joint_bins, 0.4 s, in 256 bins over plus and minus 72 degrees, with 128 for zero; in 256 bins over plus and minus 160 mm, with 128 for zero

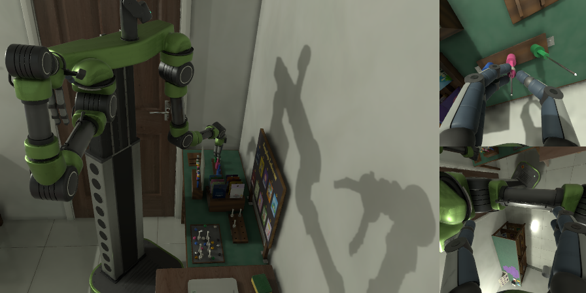R joints 58 78 109 4 108 -3, 188 -404 1668, -23 36 -90, 56 -71 -42, 126, tips 0 -75 146, 12 74 147, -12 74 147. L joints 86 1 79 -16 -42 -155, 88 660 843, 0 0 -100, -23 97 0, 9, tips 0 14 146, 12 -11 147, -12 -12 147. Torso joints 797. Base. Camera 1021 -940 2165, -42 71 -56, 83 55 9

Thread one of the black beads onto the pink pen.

128 128 128 128 128 128 255 128 128 128 128 128 128 128 128 128 128 128 130 129 126 127 27 128 128 128 128 126 128 128 127 127 128 128 128 128
